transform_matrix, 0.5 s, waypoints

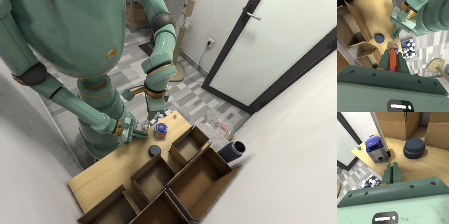R 390 -120 765, 83 37 -42, 40 -91 -1, 4. L 395 -119 987, 0 -1 -100, -64 77 0, 23. Base. Camera 504 -407 1461, -9 57 -82, 88 43 20
right matrix: 0.385 0.403 0.830 0.390 0.157 -0.915 0.372 -0.120 0.909 -0.013 -0.416 0.765; gripper: 0.004
left matrix: -0.770 -0.638 -0.003 0.395 -0.637 0.770 -0.008 -0.119 0.007 -0.004 -1.000 0.987; gripper: 0.023
base: 0.000 0.000 0.000

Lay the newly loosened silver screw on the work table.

right matrix: 0.384 0.404 0.830 0.390 0.154 -0.915 0.374 -0.120 0.910 -0.015 -0.414 0.768; gripper: 0.064
left matrix: -0.980 0.200 -0.007 0.413 0.200 0.980 -0.004 -0.082 0.006 -0.006 -1.000 1.017; gripper: 0.000
